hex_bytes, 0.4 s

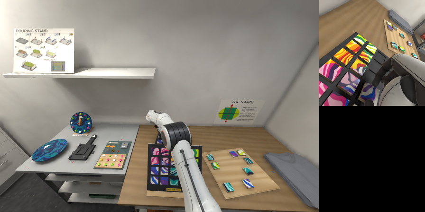R 60 749 662, -8 100 0, 97 8 -22, 23, tips 24 36 155, 24 97 157, 9 64 89, -15 60 80, -31 59 73. Base. Camera 792, 0 50 87, 100 0 0

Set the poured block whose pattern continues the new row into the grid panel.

7EE81289E7F67E5821F1B800800800800800800800800800800800800800800800800800800
